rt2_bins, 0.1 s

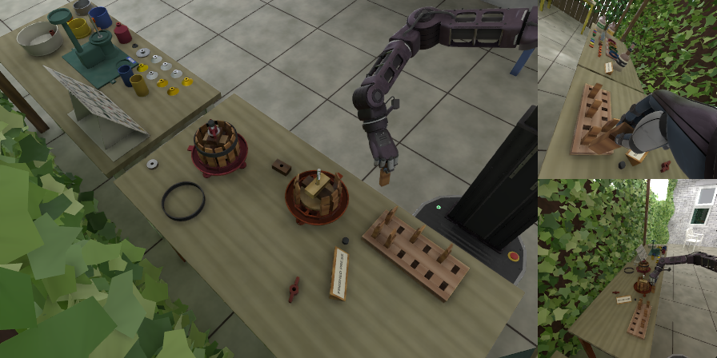R 446 -321 247, -2 16 -99, 47 87 13, 4, tips 12 31 105, 20 47 106, 5 48 105, -9 34 48, -18 35 43. Base. Camera 1050 -107 1082, -35 -43 -83, -70 71 -7

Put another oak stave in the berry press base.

0 128 110 122 132 128 102 255 128 128 128 128 128 128 128 128 128 128 128 128 128 128 128 128 128 128
